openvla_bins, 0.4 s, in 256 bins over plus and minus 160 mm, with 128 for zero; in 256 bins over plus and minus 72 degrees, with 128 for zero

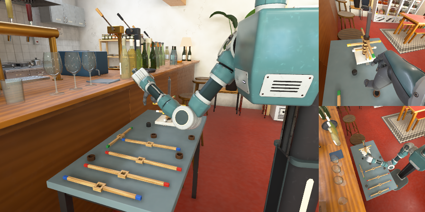R -54 -20 1139, -23 77 60, 84 -17 52, 31, tips 15 15 124, 15 78 125, 6 44 74, -10 40 66, -21 39 59. Base. Camera 1215, 1 -96 -28

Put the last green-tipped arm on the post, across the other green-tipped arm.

64 181 95 128 120 125 81 128 128 128 128 128 128 128 128 128 128 128 128 128 128 128 128 128 128
